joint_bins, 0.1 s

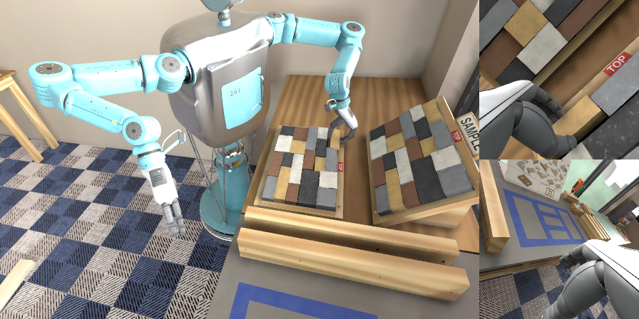R joints 58 112 -60 133 59 -53 66, 380 -475 164, 0 0 -100, 91 -42 0, 96, tips 15 -12 123, 21 106 124, 4 106 125. L joints 85 46 -95 116 59 -84 103, 444 188 33, -32 -18 -93, -81 -46 36, 31, tips 16 -22 124, 20 -68 125, 4 -68 125. Torso joints 259. Base. Camera 840 -612 715, -58 46 -67, 69 72 -10

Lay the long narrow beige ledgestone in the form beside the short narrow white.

128 128 128 128 128 128 128 255 128 128 128 128 128 128 128 128 128 128 128 128 128 128 128 128 42 126 140 132 128 121 130 128 124 130 128 128 128 128
